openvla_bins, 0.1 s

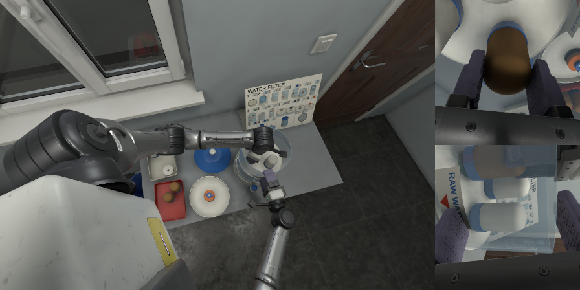R 204 137 791, -24 -83 51, -4 -51 -86, 94. L 161 43 826, 0 36 93, -46 83 -32, 46. Base. Head 60 69. Camera 1819, 0 -36 -93

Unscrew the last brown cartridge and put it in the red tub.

128 128 128 128 128 128 255 127 128 128 128 126 122 95 128 128 128 128 128
